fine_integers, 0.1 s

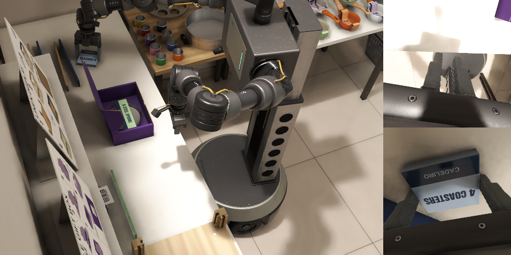R 694 -387 18, 8 24 -97, -95 32 0, 89. L 406 224 187, 0 0 -100, 0 -100 0, 16. Base. Camera 681 1334 1675, -18 -59 -79, -98 21 6
69435,-38651,1772,-16984,23782,2221,8922,40570,22415,18669,31412,-62,1,1587,0,0,0

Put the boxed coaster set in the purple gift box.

69450,-38654,2898,-16969,23775,2201,7325,40565,22426,18669,31410,-62,3,1587,-6,1,3
